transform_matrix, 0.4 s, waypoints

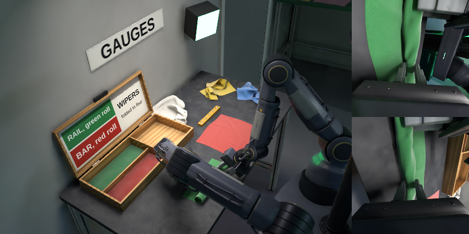R 435 -58 30, 61 5 -79, 79 8 61, 22. L 440 70 28, -78 -7 -62, -62 -7 78, 21. Base. Camera -66 760 1068, 53 -59 -62, -78 -63 -7
right matrix: -0.093 0.787 0.610 0.435 0.996 0.075 0.055 -0.058 -0.003 0.613 -0.790 0.030; gripper: 0.022
left matrix: 0.095 -0.618 -0.781 0.440 -0.995 -0.067 -0.068 0.070 -0.010 0.784 -0.621 0.028; gripper: 0.021
base: 0.000 0.000 0.000

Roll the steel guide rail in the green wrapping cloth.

right matrix: -0.088 0.786 0.612 0.420 0.996 0.069 0.055 -0.059 0.001 0.615 -0.789 0.030; gripper: 0.016
left matrix: 0.085 -0.612 -0.786 0.423 -0.996 -0.056 -0.064 0.068 -0.005 0.789 -0.615 0.029; gripper: 0.036
